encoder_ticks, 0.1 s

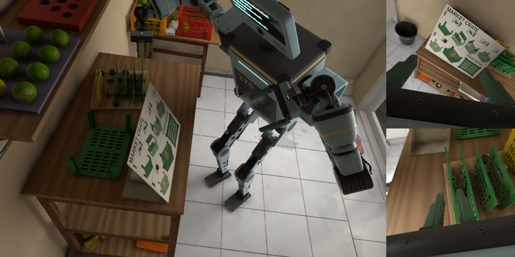R joints 89 107 -85 93 -29 65 -95, 353 -546 172, 41 66 -64, 85 -52 1, 22. L joints 103 60 -22 141 96 -94 -121, 365 209 444, 66 -45 -61, -42 -89 20, 110. Torso joints 435. Base. Camera 992 560 1145, -45 -46 -77, -79 61 10
3060,3263,1080,3104,1715,2790,965,22,3220,2726,1801,3655,3135,979,677,110,435,0,0,2048

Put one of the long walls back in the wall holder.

3053,3250,1070,3123,1714,2753,967,22,3220,2726,1801,3655,3135,979,677,110,435,0,0,2048
